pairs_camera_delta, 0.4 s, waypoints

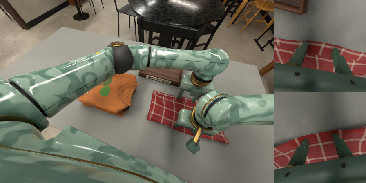R 191 145 428, 2 49 87, -95 -28 17, 56. L 230 31 501, -1 58 81, 95 27 -18, 56. Base. Camera 455, 0 -54 -84

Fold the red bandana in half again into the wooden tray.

R: position x=+0 y=+3 z=+4 rotation rx=+0.0 ry=+0.0 rz=-0.1 | L: position x=-1 y=+3 z=+5 rotation rx=+0.0 ry=+0.0 rz=-0.1 | base forward=+0 left=+0 turn_left=+0.0
